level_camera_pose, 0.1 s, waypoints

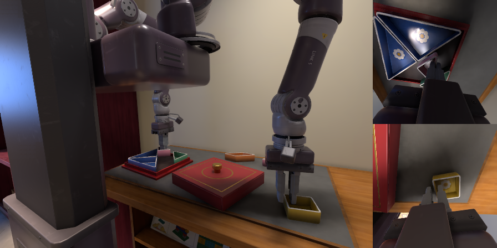R 237 251 418, 0 100 -1, 95 -1 -31, 16. L -111 228 804, 0 100 0, 62 0 79, 3. Base. Camera 300, -1 15 99, 100 4 0
R559563354500600499595499469016 L472557451500600500562500579003 B500500500

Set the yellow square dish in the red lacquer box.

R559565355500600499595499469016 L472560451499600500562501578000
